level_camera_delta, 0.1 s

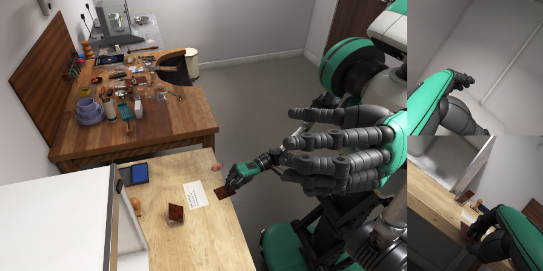R 77 848 636, -59 76 -25, -71 -64 -30, 7, tips 15 37 124, 24 59 126, 6 60 124, -10 40 63, -21 39 57. L 99 194 228, -95 11 30, 32 31 90, 96, tips 15 12 123, 21 -106 124, 4 -106 125, -13 -107 122, -28 -104 102. Camera 854, -3 66 75, 100 5 0

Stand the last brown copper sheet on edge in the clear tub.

R499490499500500500493t501513496i499493498m500497499r500500497l501501498 L500500500
